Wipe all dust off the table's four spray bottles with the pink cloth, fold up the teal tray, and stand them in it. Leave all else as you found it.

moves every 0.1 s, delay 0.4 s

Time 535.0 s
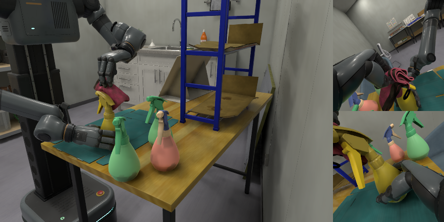C519 R449590445566535567572495431076t523502625i528592624m506597625r483593621e323531431 L440541448484596479542526587005t514474624i523453624m506452625r488456619e448527562

L493523506497507492500
L498519503498504496500
hold
hold
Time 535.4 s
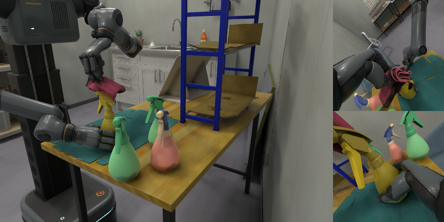C519 R449590445566535567572495431076t523502625i528592624m506597625r483593621e323531432 L434539448509599492551502586005t514474624i523453624m506452625r488457618e453522555

hold
hold
Rt503534499r500495500 L500504500
L493505505
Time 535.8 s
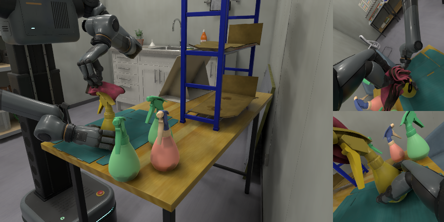C519 R449591446566535567573495431076t523502625i528592624m506597625r483593621e323531431 L433544449515598489555501584005t514474624i523453624m506452625r488457618e452523558

L486507511
Rr500494500 L482508515
L483506513
L495501503
